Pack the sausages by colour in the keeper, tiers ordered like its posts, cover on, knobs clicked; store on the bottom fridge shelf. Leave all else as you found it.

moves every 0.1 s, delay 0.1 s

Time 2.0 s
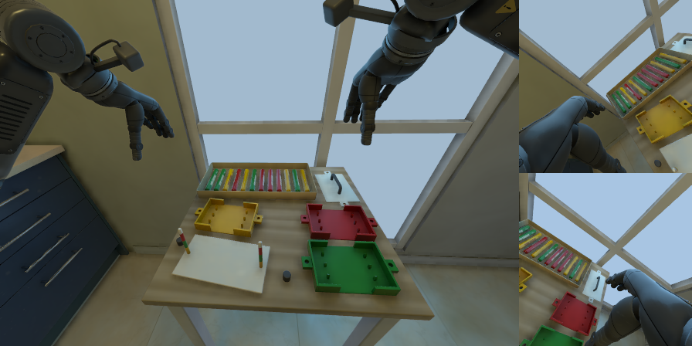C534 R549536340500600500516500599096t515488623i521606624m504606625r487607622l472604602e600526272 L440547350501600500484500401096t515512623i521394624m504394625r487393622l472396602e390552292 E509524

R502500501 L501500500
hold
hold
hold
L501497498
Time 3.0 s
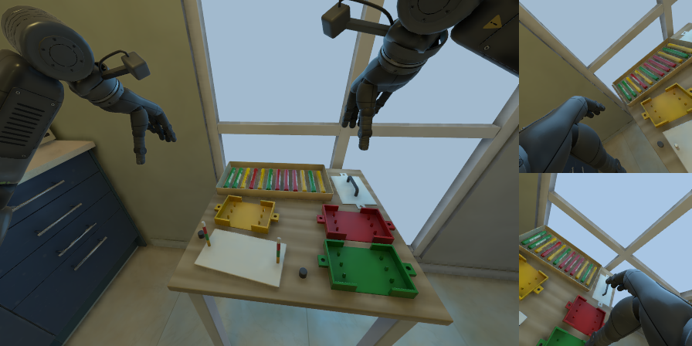C534 R549538340500600500516500599096t515488623i521606624m504606625r487607622l472604602e602525271 L440548350500600500484500401096t515512623i521394624m504394625r487393622l472396602e393553295 E509524

B470516541
B483509522
hold
hold
hold
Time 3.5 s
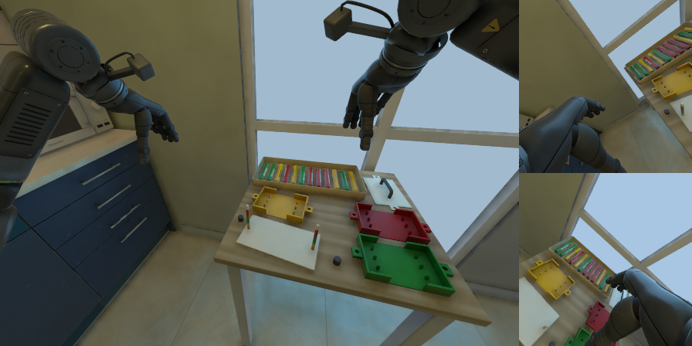C533 R550537342501600500516500599096t515488623i521606624m504606625r487607622l472604602e603526274 L442548352501600500484500401096t515512623i521394624m504394625r487393622l472396602e394554295 E509524

R496498498
hold
hold
hold
hold
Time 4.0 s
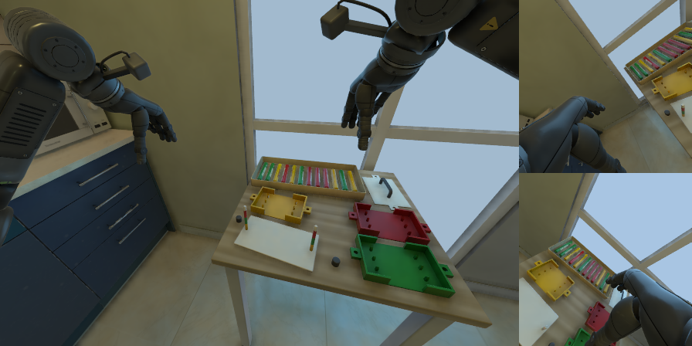C533 R549537341500600500516500599096t515488623i521606624m504606625r487607622l472604602e601526273 L440548352500600500484500401096t515512623i521394624m504394625r487393622l472396602e392554293 E509524

hold
hold
E491508
E472526
E453543
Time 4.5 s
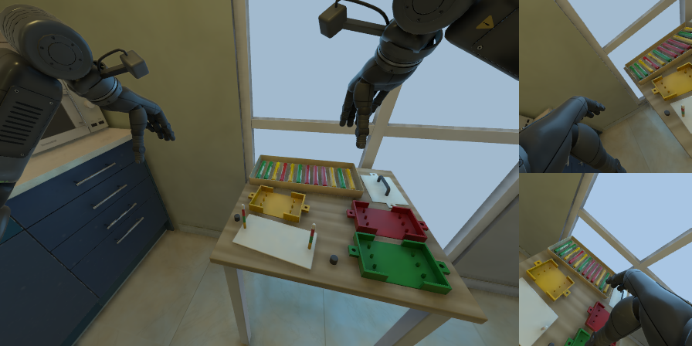C534 R547537342500600500514500599096t515488623i521606624m504606625r487607622l472604602e600525275 L438548351500600500486500401096t515512623i521394624m504394625r487393622l472396602e391553291 E508525

E449546
E464533
hold
hold
hold
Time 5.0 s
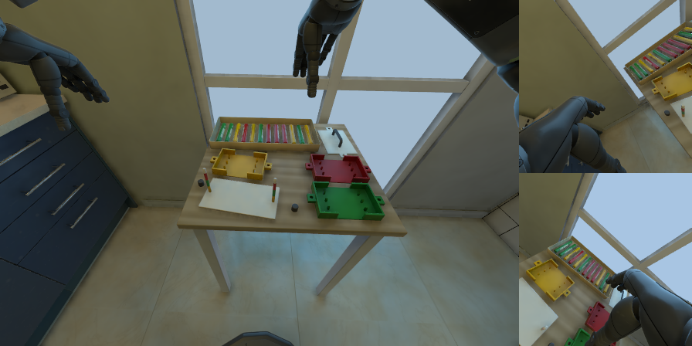C544 R525534350500600500495500600096t515488623i521606624m504606625r487607622l472604602e589522293 L416544338500600500505500400096t515512623i521394624m504394625r487393622l472396602e381549270 E497535

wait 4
Ri499500500m500491500r500498500
Ri497500500m500470494r500475500l501490505
Ri495500500m501447474r501445484l504460505
Ri495500500m502449453r502441459l507438483
Rm502470457r502462446l506448457
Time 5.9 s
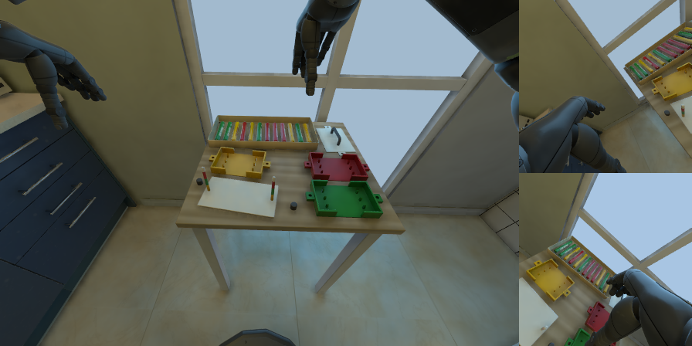C545 R524534350500600500495500600092t515488623i519606624m504585622r487591622l472598606e589522294 L416544337500600500506500400096t515512623i521394624m504394625r487393622l472396602e380549269 E497535

Rr502488462l503476456
Rl500498473
Rm500500498l500501493
Rr500500499l501500498
Rl501500498
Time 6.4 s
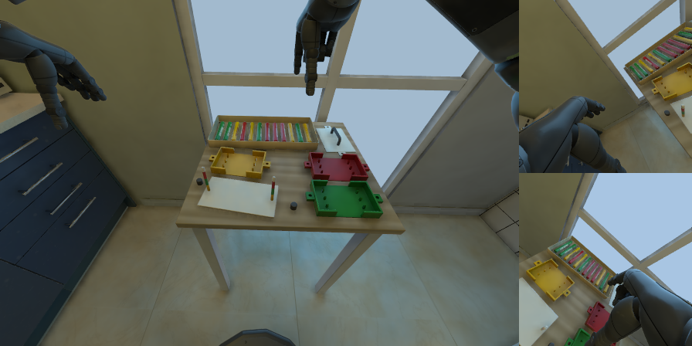C545 R524534350500600500495500600071t515488623i515605624m506543575r490540567l478539562e589522294 L416544337500600500506500400096t515512623i521394624m504394625r487393622l472396602e380549269 E497535

Rl500500498
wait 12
R497500497497500506500t500504501i500491502 Lt500497501i500503501m500504500r500504500l500503502
R493501494494500512500t500509502i500485502 Lt500491501i500509501m500509500r500510500l500507504
R489502491491500517500t500511501i500484501 Lt500488501i500511501m500512500r500512500l500509504
R485501489488501522500t500513500i500488500 Lt500489500i500512500m500512500r500512500l501509504
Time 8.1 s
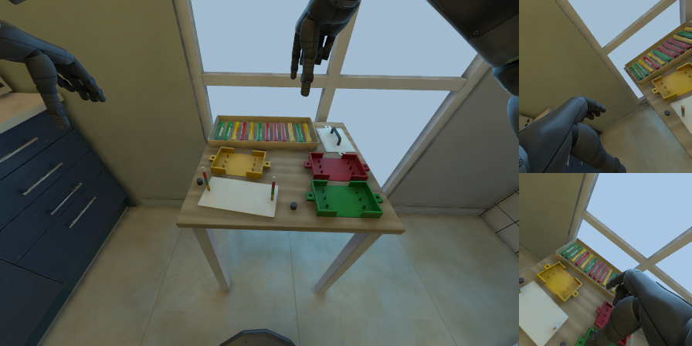C545 R521534348488599494494505600060t515494625i515594626m506544574r490540567l479539560e589523295 L416544337500600500506500400090t515506624i521401626m504400625r488400622l472400605e380549269 E497535

R482498486484501527500t500510500i500489500 Lt500489500i500511500m500512500r500512500l501508503
R481494484482501529500t500511500i500488500 Lt500488500i500511500m500512500r500512500l500509502
R481490483480502530500t500512500i500489500 Lt500487500i500511500m500512500r500512500l500513501
R482485482478503530500t500511500i500488500 Lt500488500i500511500m500512500r500512500l500514500
R484480483477503529500t500510500i500489500 Lt500489500i500512500m500512500r500512500l500512500
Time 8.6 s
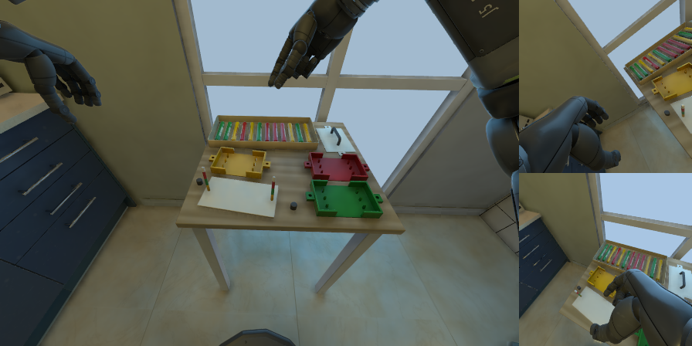C545 R508531340442574466487533594032t515512625i515575626m506544574r490540567l479539560e593533297 L416544337500600500506500400053t515487624i521419626m504419625r488419622l473418609e380549269 E497535

R486475483476503528500t500509500i500494500 Lt500491500i500512500m500512500r500512500l500513500
R489472484475503526500t500510500i500495500 Lt500491500i500513500m500512500r500511500l500508500
R491469486474503525500t500501499i500495499 Lt500490500i500506500m500505500r500505500l500505500
R494466488472502524500t501511497i502485496m500500498r500500498l500501498 Lt500498500m500502500r500504500l500503500
R497465490471501523500t500504500i499500500m500501500r500500499l500501500 Lt500493498i500506498m500503499
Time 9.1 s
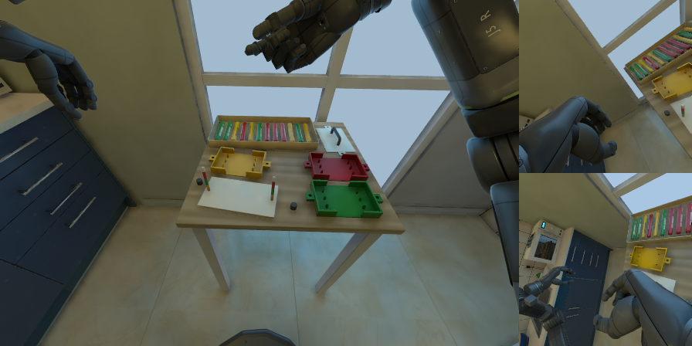C545 R500514331415516449469562572016t515523624i515564625m506543574r490540566l478539560e595543299 L415544337500600500506500400023t515473625i521435626m504435625r488435622l472432609e380549269 E497535

R500463493470501522500t499502501i499504501m500500501e501511501 Lt500498500i500502500m500503500
R503463495470501521500t499498501i499504501m500500501r500500501 L502500499t500496499i500502499m500501499l500501500
R506463498469500520500t499500500i500503500 L505502500t501489497i500505499m500502499
R507464500468499519500t500501500 L510506502501501500500t500501500i500499500m500500501e499498498
R509465504467498518500 L516510504502502500500t500496499i500502500m500502500e498499497
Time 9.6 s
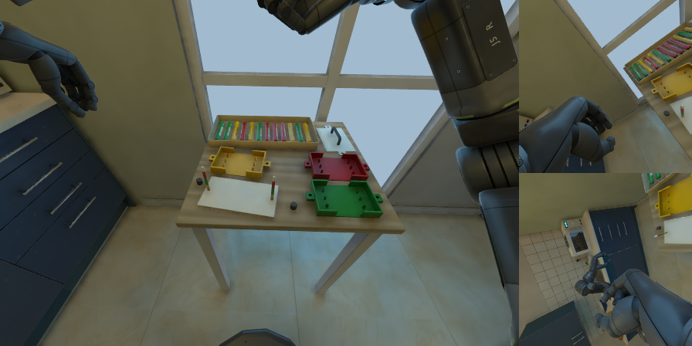C545 R501492329421454460441575531012t515527624i515564625m506544574r490540566l478540560e595549300 L417545337500600500505500400011t516464622i521441624m504438624r488436622l472435609e380550270 E497535

R510467506468498516500 L519513504502503500500t499505502i500496501m500499501e501503502
R512470510468497516500 L523516506502503500500i500498501e503508505
R513471513467496516500 L526518507503503499500
R514474516467496515500 L527519507503503499500
R514478518467496515500 L527520507502503500500
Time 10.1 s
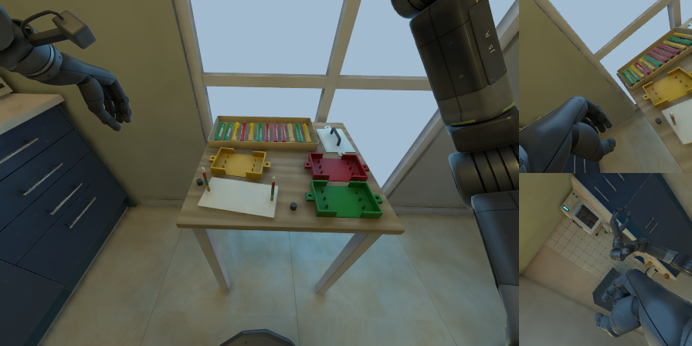C545 R508474337442419498420558484012t515528624i515565625m506544574r490540566l478540560e594552300 L428554341501600504500504400017t515469624i521437626m504437626r488436622l472435609e381552271 E497535

R515482521467497515500 L527519507503503500500
R515486522468497513500 L526518507503503500500
R510491513481498508500 L515511504
R504496504493499503500 L506503500
hold
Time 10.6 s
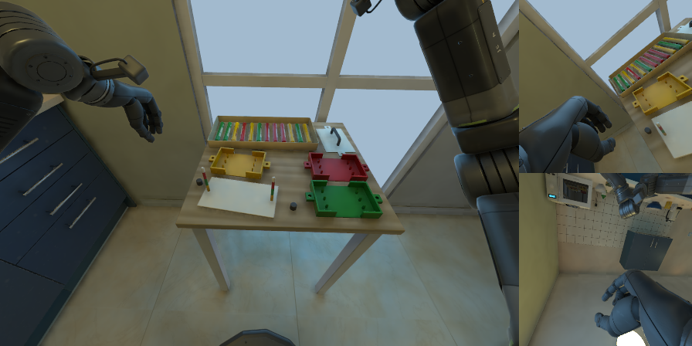C545 R515467348459417536412526459012t515528624i515565625m506544574r490540566l478540560e596552299 L439563345501600508496508400017t515469624i521437626m504437626r488436622l472435609e384557275 E497535

hold
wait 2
R500498497 L500498499
hold
R501498497 L500498498
hold
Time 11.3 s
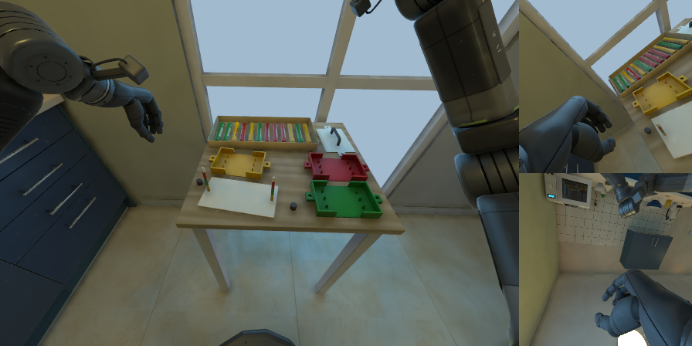C545 R515466348459417537412525459012t515528624i515565625m506544574r490540566l478540560e596552299 L440563345501600508496508400017t515469624i521437626m504437626r488436622l472435609e384557275 E497535

hold
hold
R508497512486499506500 L511507503501502499500
R516497526472499512500 L523516506502503499500
R521501533467499515500 L528520508503503500500
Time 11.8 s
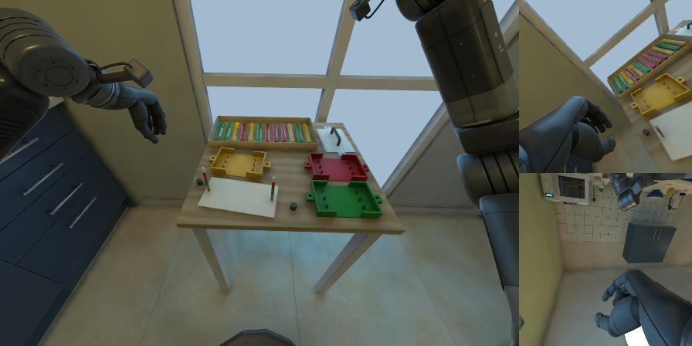C545 R517466352463421548412514455012t515528624i515565625m506544574r490540566l478540560e597552299 L443565346502600509494509401017t515469624i521437626m504437626r488436622l472435609e385558276 E497535

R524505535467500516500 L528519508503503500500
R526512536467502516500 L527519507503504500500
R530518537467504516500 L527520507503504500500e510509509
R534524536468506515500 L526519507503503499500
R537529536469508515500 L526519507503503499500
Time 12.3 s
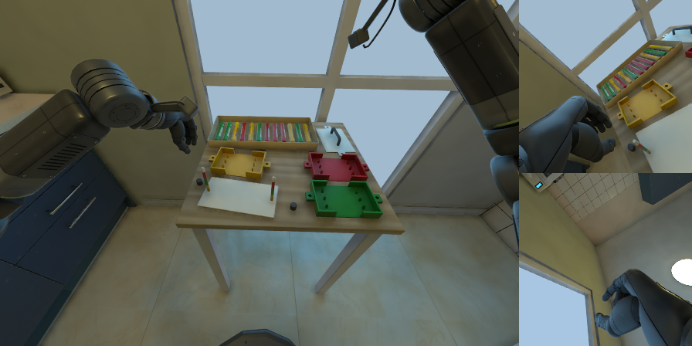C545 R532474374485456589414461466012t515528624i515565625m506544574r490540566l478540560e604548294 L457576351503599514488514402017t515469624i521437626m504437626r488436622l472435609e391563281 E497535

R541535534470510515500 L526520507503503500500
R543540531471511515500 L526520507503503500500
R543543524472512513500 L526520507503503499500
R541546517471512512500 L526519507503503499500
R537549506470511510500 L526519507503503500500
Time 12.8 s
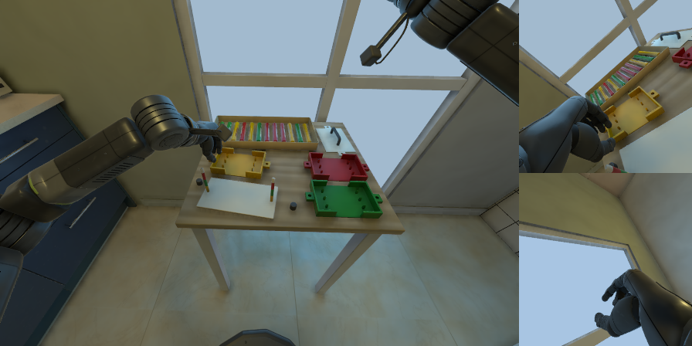C545 R556498391509509599428432513012t515528624i515565625m506544574r490540566l478540560e613538284 L472588355505598518482519403017t515469624i521437626m504437626r488436622l472435609e398570286 E497535

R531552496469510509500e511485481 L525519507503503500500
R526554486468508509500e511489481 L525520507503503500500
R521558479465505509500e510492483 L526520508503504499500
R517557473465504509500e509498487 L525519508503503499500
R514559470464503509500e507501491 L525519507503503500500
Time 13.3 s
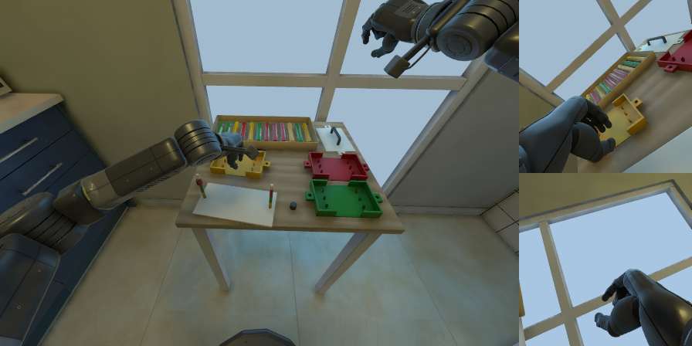C545 R572530385516566574445444562012t515528624i515565625m506544574r490540566l478540560e620531272 L486599360506597523476524406017t515469624i521437626m504437626r488436622l472435609e407577291 E497535

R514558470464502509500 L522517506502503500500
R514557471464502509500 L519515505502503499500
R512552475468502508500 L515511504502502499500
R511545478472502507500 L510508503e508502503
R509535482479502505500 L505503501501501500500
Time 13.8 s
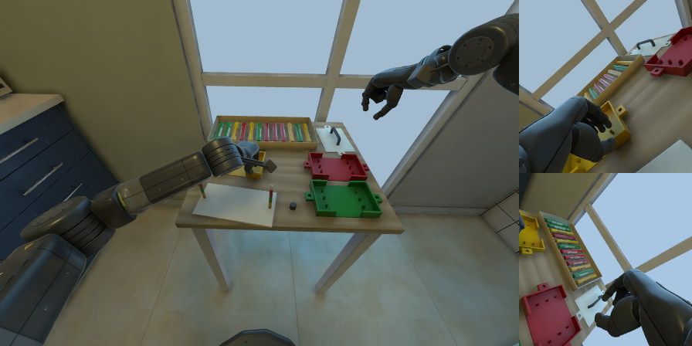C545 R579560370506597524454481586012t515528624i515565625m506544574r490540566l478540560e623535270 L497607363508596525472527408017t515469624i521437626m504437626r488436622l472435609e416582293 E497535

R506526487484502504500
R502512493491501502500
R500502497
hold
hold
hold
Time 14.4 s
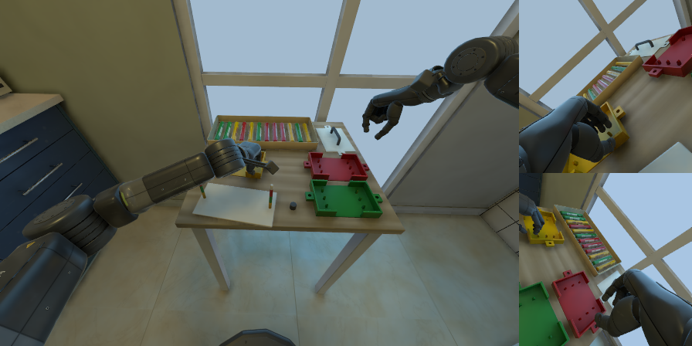C545 R582572363500600500456500590012t515528624i515565625m506544574r490540566l478540560e623537271 L498608364508596526471527408017t515469624i521437626m504437626r488436622l472435609e417582293 E497535

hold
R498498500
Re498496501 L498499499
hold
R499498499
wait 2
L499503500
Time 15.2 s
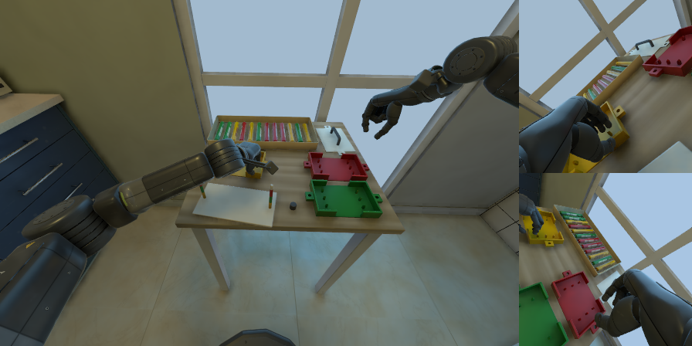C545 R582572363500600500456500590012t515528624i515565625m506544574r490540566l478540560e623536271 L498608364508596526471527408017t515469624i521437626m504437626r488436622l472435609e416582293 E497535

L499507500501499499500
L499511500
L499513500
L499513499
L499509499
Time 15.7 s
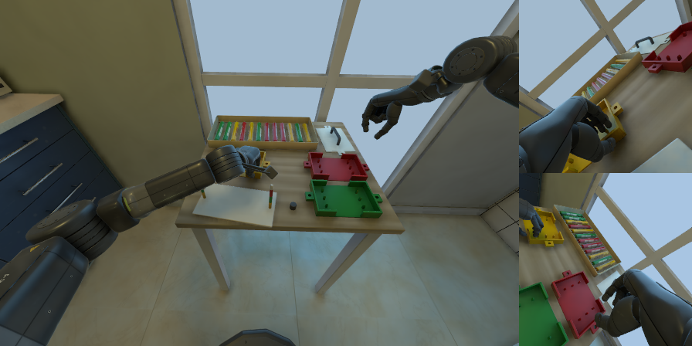C545 R582572363500600500456500590012t515528624i515565625m506544574r490540566l478540560e623536271 L498613364508596527473528408017t515469624i521437626m504437626r488436622l472435609e417585292 E497535

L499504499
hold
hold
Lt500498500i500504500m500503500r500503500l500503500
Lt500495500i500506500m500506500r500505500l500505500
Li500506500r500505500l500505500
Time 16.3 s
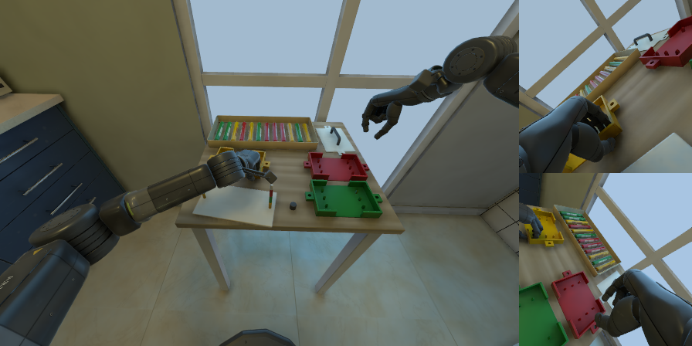C545 R582572363500600500456500590012t515528624i515565625m506544574r490540566l478540560e623536271 L498616364508596527472528408016t515469624i521438626m504437626r488437622l472435609e417586292 E497535

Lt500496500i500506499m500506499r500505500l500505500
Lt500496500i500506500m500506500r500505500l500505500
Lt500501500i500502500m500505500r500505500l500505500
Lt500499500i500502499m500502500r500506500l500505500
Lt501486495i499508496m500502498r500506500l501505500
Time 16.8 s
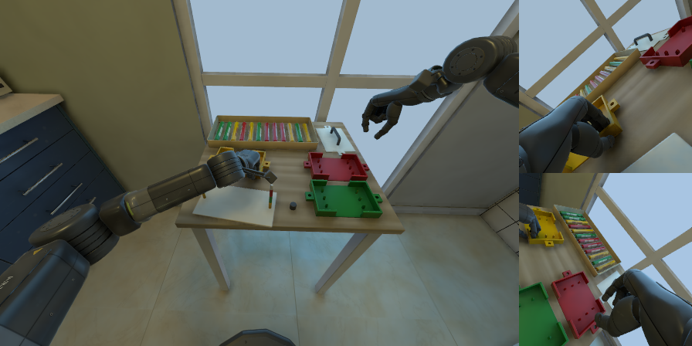C545 R582572363500600500456500590012t515528624i515565625m506544574r490540566l478540560e623536271 L498616364508596527472528408004t515465625i521445626m504446626r488445622l472444609e417586292 E497535

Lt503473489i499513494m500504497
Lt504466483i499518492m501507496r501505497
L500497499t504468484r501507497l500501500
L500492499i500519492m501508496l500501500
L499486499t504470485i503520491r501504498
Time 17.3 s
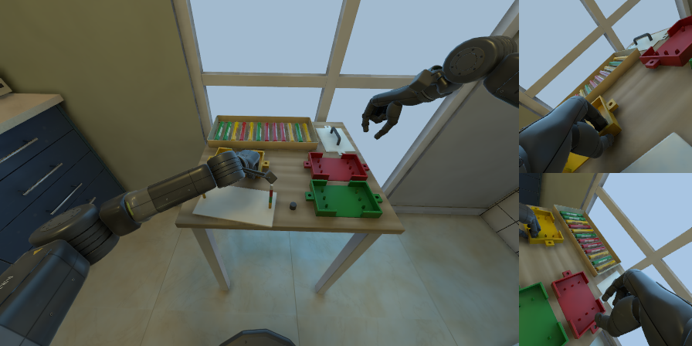C545 R582572363500600500456500590012t515528624i515565625m506544574r490540566l478540560e623536271 L498616364508596527472528408000t515461624i517445625m504447625r487449622l473449609e417586292 E497535

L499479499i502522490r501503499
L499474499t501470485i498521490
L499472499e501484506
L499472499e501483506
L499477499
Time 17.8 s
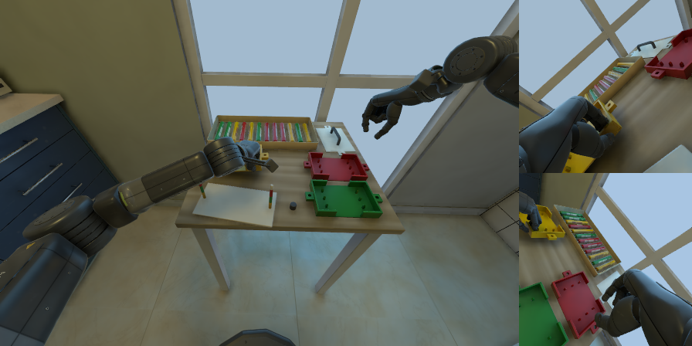C545 R582572363500600500456500590012t515528624i515565625m506544574r490540566l478540560e623536271 L498605364509596527472528408000t517461623i520444626m505447625r488451622l473449609e417581293 E497535

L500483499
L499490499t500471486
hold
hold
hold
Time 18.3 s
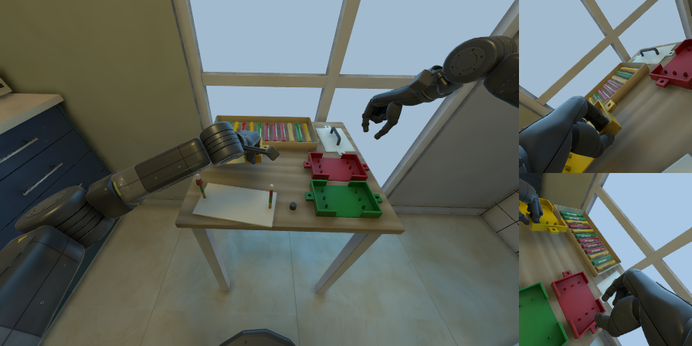C545 R582572363500600500456500590012t515528624i515565625m506544574r490540566l478540560e623536271 L498598364509596527473528408000t517461623i520445626m505447625r488451622l473449609e417577295 E497535

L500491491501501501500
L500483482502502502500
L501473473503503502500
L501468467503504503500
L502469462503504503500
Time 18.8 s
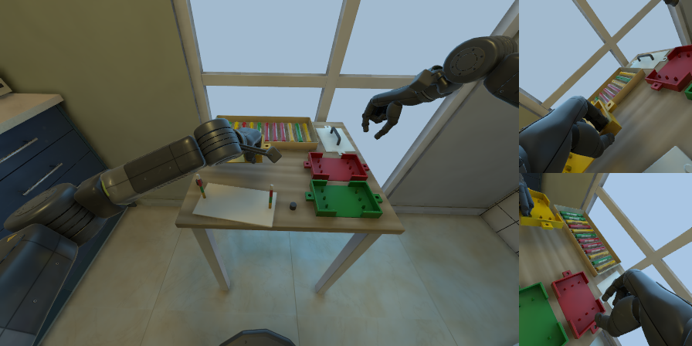C545 R582572363500600500456500590012t515528624i515565625m506544574r490540566l478540560e623536271 L498590356508595529469530410000t517461623i520445626m505447625r488451622l473449609e415575295 E497535

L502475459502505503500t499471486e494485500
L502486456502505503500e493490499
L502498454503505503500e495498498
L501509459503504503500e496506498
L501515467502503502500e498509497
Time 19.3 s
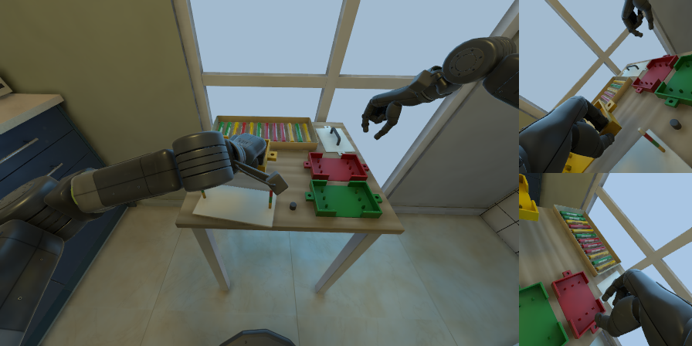C545 R582572363500600500456500590012t515528624i515565625m506544574r490540566l478540560e623536271 L500583333506594534459533415000t516461623i520445626m505447625r488451622l473449609e411570294 E497535

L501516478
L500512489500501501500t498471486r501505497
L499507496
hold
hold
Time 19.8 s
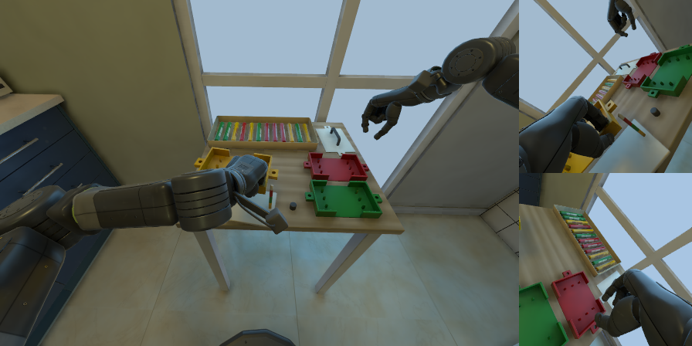C545 R582573364500600500456500590012t515528624i515565625m506544574r490540566l478540560e623536271 L500590326505594534457533416000t516461624i520445626m505447625r488451622l473449609e410574293 E497535

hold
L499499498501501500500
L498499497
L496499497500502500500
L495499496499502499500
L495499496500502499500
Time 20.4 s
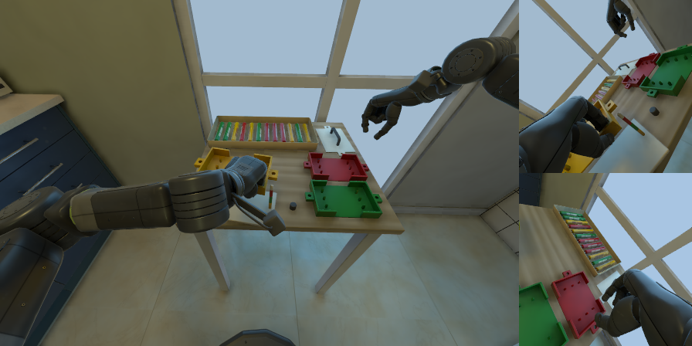C545 R582573364500600500456500590012t515528624i515565625m506544574r490540566l478540560e623536271 L499590325506594534455533417000t516461624i520445626m505447625r488451622l473449609e409575292 E497535

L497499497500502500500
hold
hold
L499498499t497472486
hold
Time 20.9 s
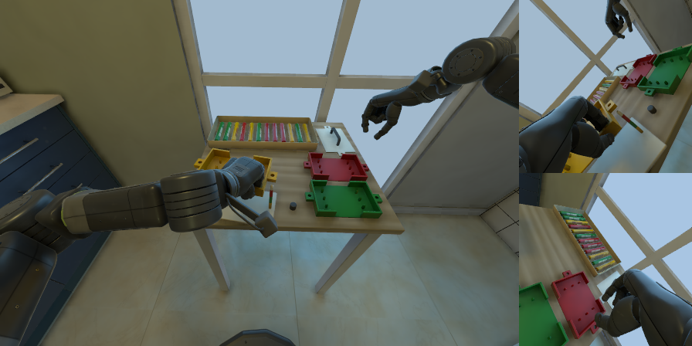C545 R582572364500600500456500590012t515528624i515565625m506544574r490540566l478540560e623536271 L498590324507594533453532418000t516461624i520445626m505447625r488451622l473449609e407575291 E497535

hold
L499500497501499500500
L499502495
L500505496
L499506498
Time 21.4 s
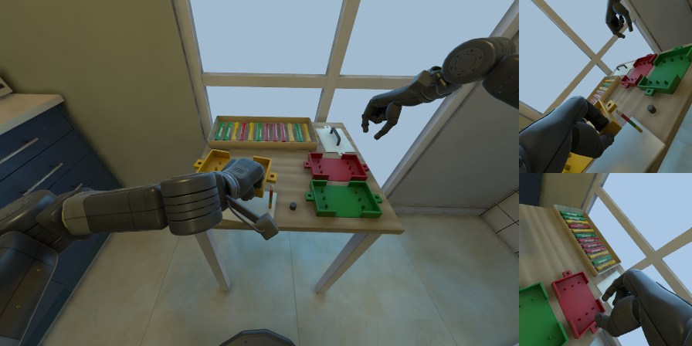C545 R582573364500600500456500590012t515528624i515565625m506544574r490540566l478540560e623536271 L498591324507594533454532417000t516461623i520445626m505447625r488451622l473449609e407576291 E497535

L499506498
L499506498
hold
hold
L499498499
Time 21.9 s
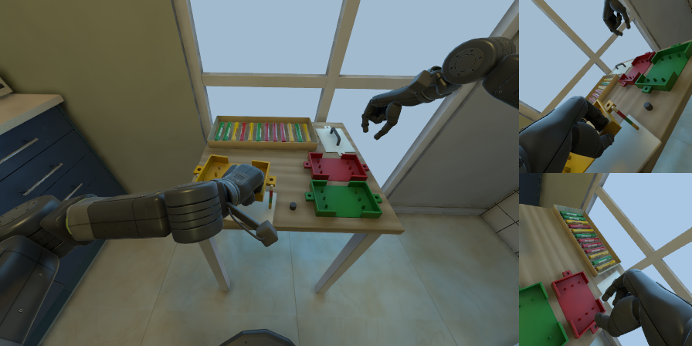C545 R582573364500600500456500590012t515528624i515565625m506544574r490540566l478540560e623536271 L498594323507594533454533417000t516461623i520444626m505448625r488452622l473449609e407578290 E497535

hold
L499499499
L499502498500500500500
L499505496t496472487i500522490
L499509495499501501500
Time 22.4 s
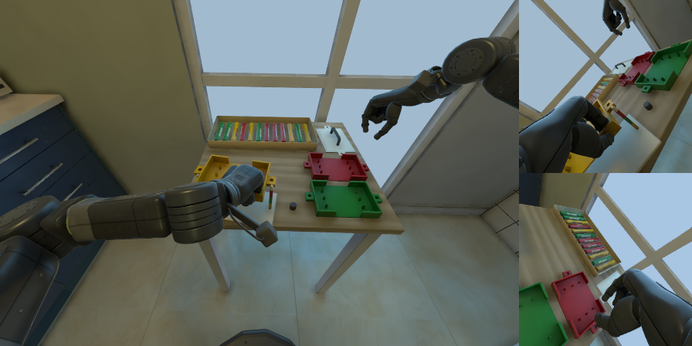C545 R582572364500600500456500590012t515528624i515565625m506544574r490540566l478540560e623536271 L498595323507594533454532417000t516461623i520444626m505448625r488451622l473449609e407578290 E497535

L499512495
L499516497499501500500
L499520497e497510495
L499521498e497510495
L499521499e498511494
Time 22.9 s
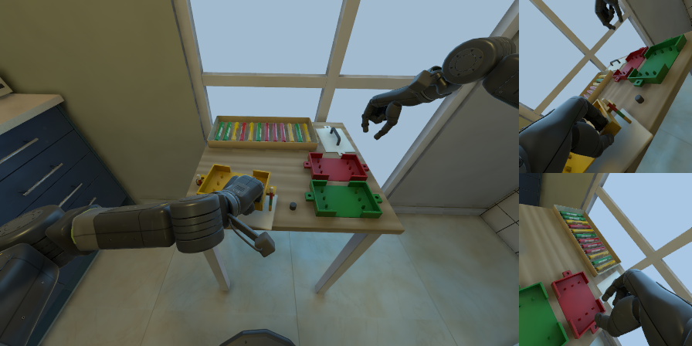C545 R582572363500600500456500590012t515528624i515565625m506544574r490540566l478540560e623536271 L498603322507595531453530417000t515461624i519445626m505448625r488451622l473449609e405583288 E497535

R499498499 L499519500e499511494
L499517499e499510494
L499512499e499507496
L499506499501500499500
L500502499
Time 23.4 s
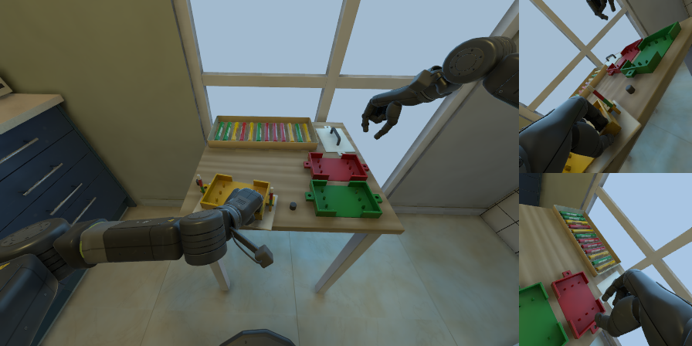C545 R582572364500600500456500590012t515528624i515565625m506544574r490540566l478540560e623536271 L498614322507595531453530417000t515461624i519445626m505448625r488451622l473449609e404588285 E497535

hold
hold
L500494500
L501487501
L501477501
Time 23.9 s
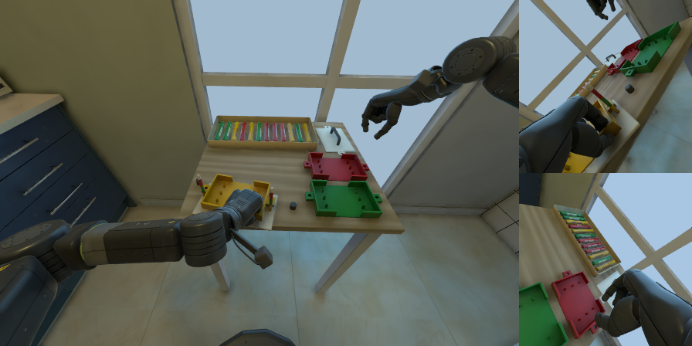C545 R582572364500600500456500590012t515528624i515565625m506544574r490540566l478540560e623536271 L499614322508595531453531417000t515461624i519445626m505448625r488451622l473449609e404588284 E497535

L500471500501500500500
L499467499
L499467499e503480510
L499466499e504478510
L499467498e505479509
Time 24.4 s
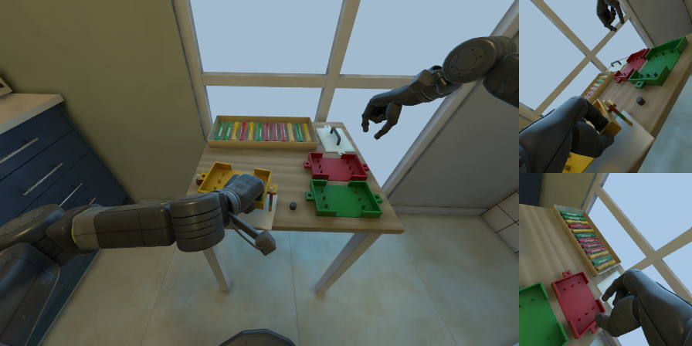C545 R582572364500600500456500590012t515528624i515565625m506544574r490540566l478540560e623536271 L499601322508595531454531417000t515461624i519445626m505448625r488451622l473449609e406581289 E497535

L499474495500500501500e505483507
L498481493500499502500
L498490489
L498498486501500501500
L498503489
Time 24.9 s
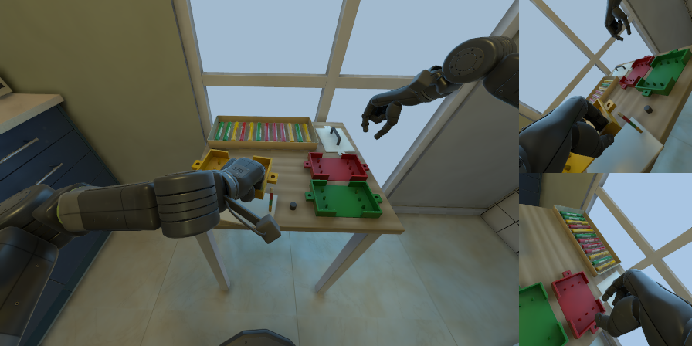C545 R582572364500600500456500590012t515528624i515565625m506544574r490540566l478540560e623536271 L498588319507595531454530417000t515461624i519445626m505448625r488451622l473449609e408573292 E497535

L498504494500500501500
L499502497
L500500498
hold
hold
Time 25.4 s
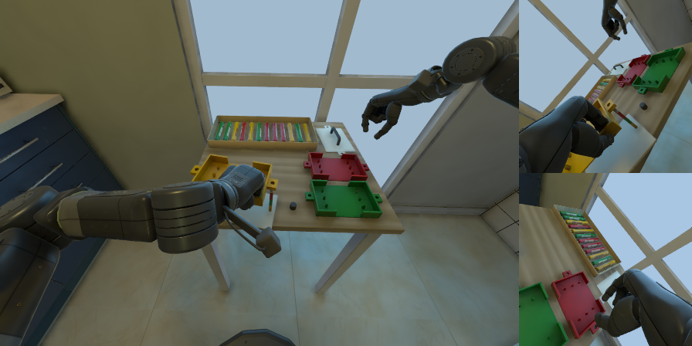C545 R582572364500600500456500590012t515528624i515565625m506544574r490540566l478540560e623536271 L498589317506595531453530417000t515461624i519445626m505448625r488451622l473449609e408574292 E497535

L499501498
L498503498
L498506498500500501500
L499507499
L500507499
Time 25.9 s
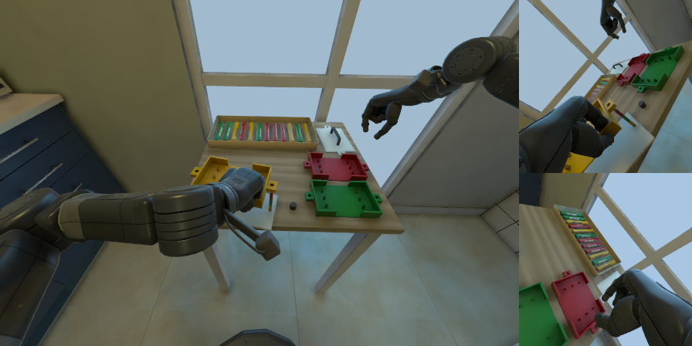C545 R582572364500600500456500590012t515528624i515565625m506544574r490540566l478540560e623536271 L498591316506595531453530417000t515461624i519445626m505448625r488451622l473449609e408575292 E497535

L499505499
L499502499
hold
hold
hold
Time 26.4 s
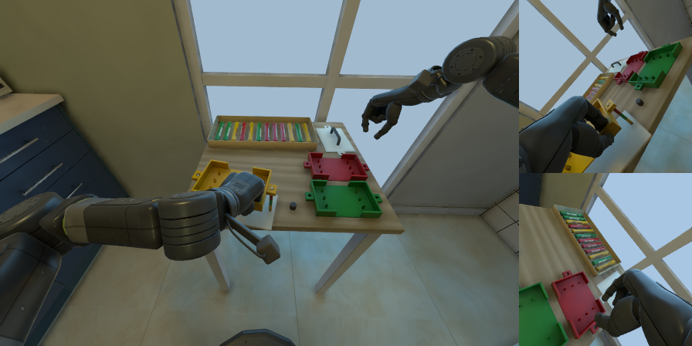C545 R582572364500600500456500590012t515528624i515565625m506544574r490540566l478540560e623536271 L498594316505595530453529417000t515461624i519445626m505448625r488451622l473449609e408577291 E497535

L499502499
L499506499
L499510499501499499500
L499513499
L499517498500500499500
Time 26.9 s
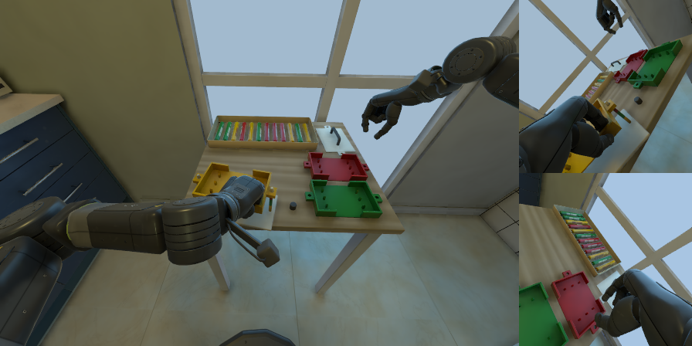C545 R582572364500600500456500590012t515528624i515565625m506544574r490540566l478540560e623536271 L498598316506595531454530416000t515461624i519445626m505448625r488451622l473449609e408579290 E497535

L499519499e495509494
L499520499
L499520499
L499519499
L499517499
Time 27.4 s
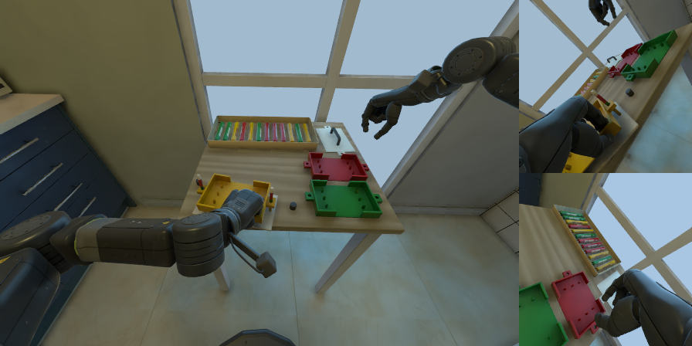C545 R582572364500600500456500590012t515528624i515565625m506544574r490540566l478540560e623536271 L498609316506595530454530416000t515461624i519445626m505448625r488451622l473449609e406585287 E497535

L499511499
L499507499500500499500
hold
hold
L499499499
